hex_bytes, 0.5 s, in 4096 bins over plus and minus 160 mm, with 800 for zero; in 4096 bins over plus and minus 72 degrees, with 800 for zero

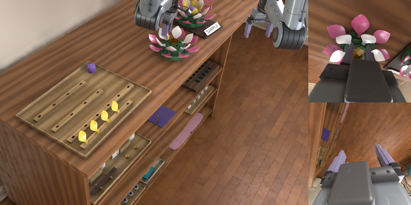R 536 895 1447, 0 100 0, 99 0 14, 94. L 120 970 1543, -6 100 2, 42 0 91, 37. Base. Camera 1071, 4 69 73, 100 -6 0

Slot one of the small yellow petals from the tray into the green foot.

8008008008008008000007ED800843800800800B4B800800800
